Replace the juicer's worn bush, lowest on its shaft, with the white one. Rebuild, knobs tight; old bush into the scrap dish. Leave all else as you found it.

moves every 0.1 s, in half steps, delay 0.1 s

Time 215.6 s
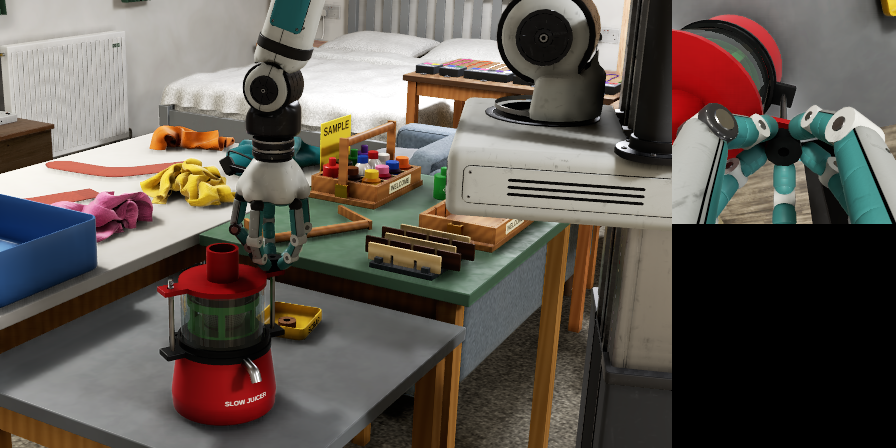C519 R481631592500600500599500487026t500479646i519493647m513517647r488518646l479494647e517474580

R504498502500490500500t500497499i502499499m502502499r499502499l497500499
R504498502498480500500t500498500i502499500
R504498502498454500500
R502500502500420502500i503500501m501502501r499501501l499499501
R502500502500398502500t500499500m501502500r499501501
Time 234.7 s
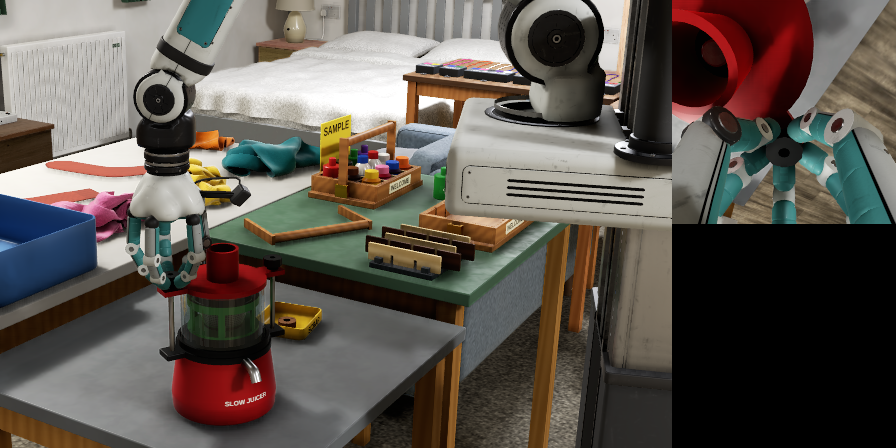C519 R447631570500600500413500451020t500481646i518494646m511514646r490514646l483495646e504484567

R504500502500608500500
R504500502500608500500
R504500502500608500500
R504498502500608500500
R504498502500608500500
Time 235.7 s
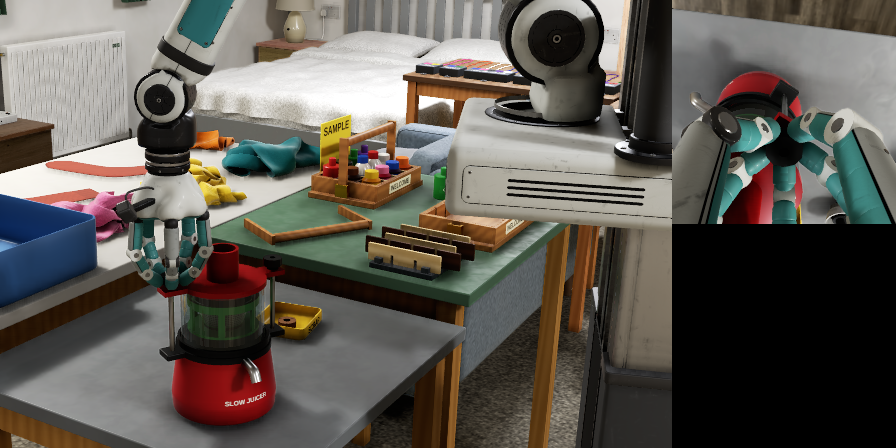C519 R447632570500600500489500599020t500481646i518494646m511514646r490514646l483495646e504484567

R502498502500608500500
R502498502500608500500t500520488i474511481m483478482r515477482l527507482
R502498502500608500500
R502498502500608500500
R502498502500608500500
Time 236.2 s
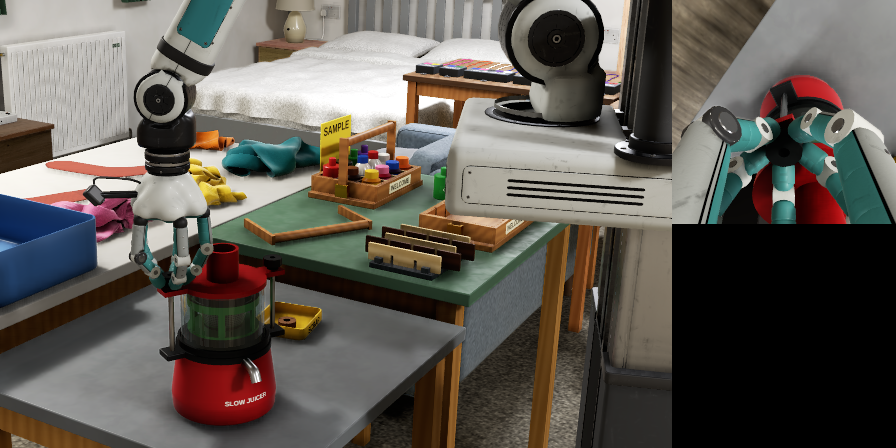C519 R447632570500600500577500564020t500481646i518495646m511515646r489514646l483494646e504484567

R502498502500600500500
R502498502500564500500
hold
R502498502502504500500
Ri474509481m484477481r516477481l527508481
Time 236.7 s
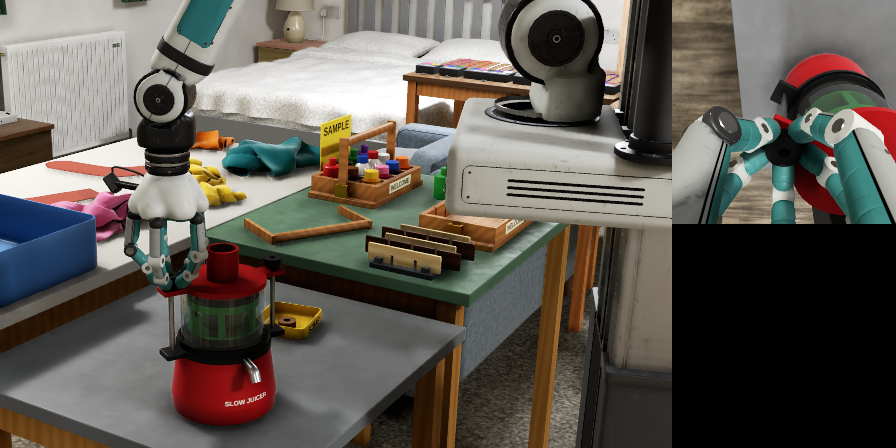C519 R447632570500600500599500511020t500481646i518495646m510515646r489514646l483494646e504484567

hold
Rt500515491i479507487m487482487r513482487l521507487
Rt500505497i493503496m495494496r505494496l508502496
R502498502500498502500t500499500i501500500m500501500r500500501l500499500
Rr500501500
R502500502500498500500m500500499l500500499
Rt500500499i500500499m500500499r500500499l500500499
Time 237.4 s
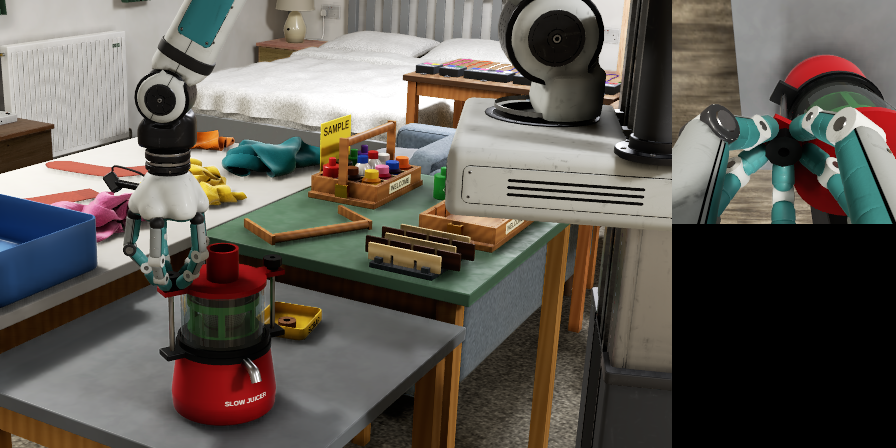C519 R447631570500600500599500512024t500479646i520494646m511516647r488516647l481493647e504484567

R500500502500496500500t500497499i502499499m502502499r499502499l498499499
R500498500500486500500t500496500i504499500m503503500r498503499l497499500
R500498500500470500500r498503499l497499500
R502498500498440500500t500499500i501500500m501501500
R502498502498412500500i501500500m501501500r499502500l498500500
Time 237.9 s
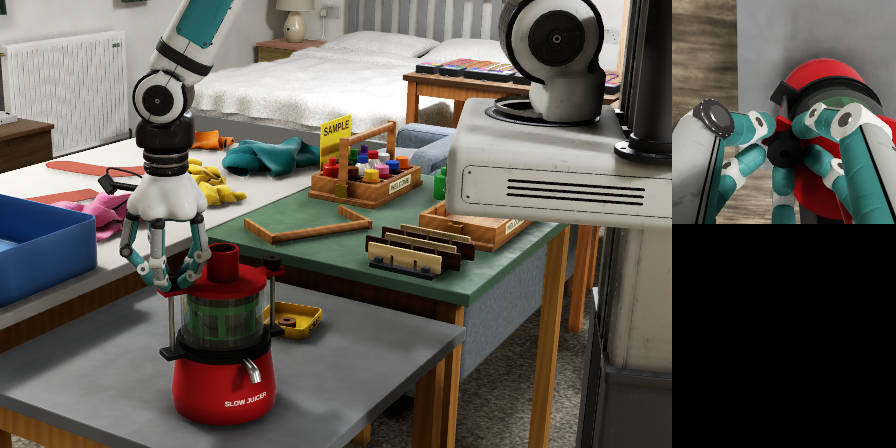C519 R446632570500600500597500523031t500476646i523493646m514519646r486518646l478493646e504484566

R502498502500398500500t500500501r499501501
R502498502500394500500t500499501i501499501
R502498502500394500500
R502498502500394500500
R502498502500394500500
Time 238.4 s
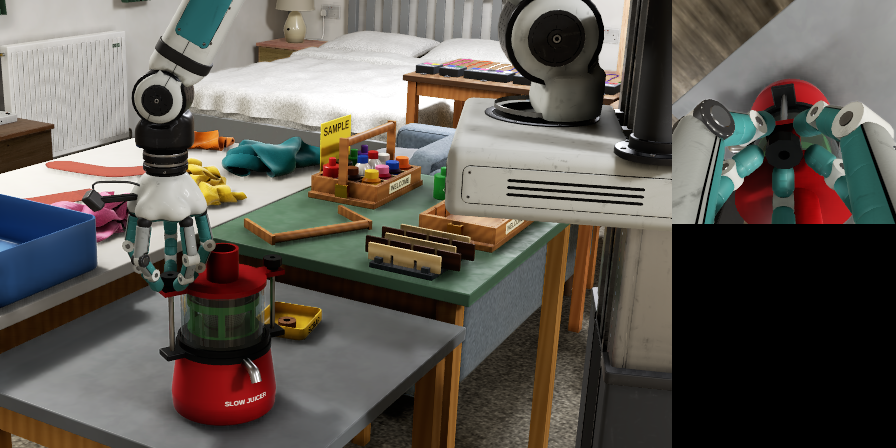C519 R446632570500600500543500590034t500475647i524492646m515520646r485520646l476493646e504485567

R504498502498394500500
R502498502498394500500
R502498502500394500500
R502498500500394500500
R502498500500394500500
